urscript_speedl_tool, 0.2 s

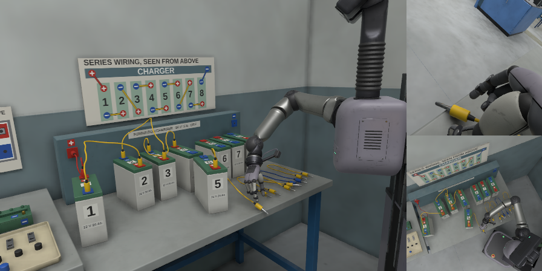R 189 454 961, 26 95 -19, -57 0 -82, 27, tips 12 12 104, 13 67 105, 5 37 63, -8 34 56. Base. Camera 503, -1 22 97, 100 4 0

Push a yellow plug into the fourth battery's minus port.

speedl(in_tool([-0.001, 0.001, 0.003, 0.04, 0.02, 0.01]), a=5)
rq_move(171)
set_thumb([0.000, 0.000, 0.000])
set_index([0.000, 0.000, 0.000])
set_middle([0.000, 0.000, 0.000])
set_ring([0.000, 0.000, 0.000])
set_base([0.000, 0.000, 0.00])
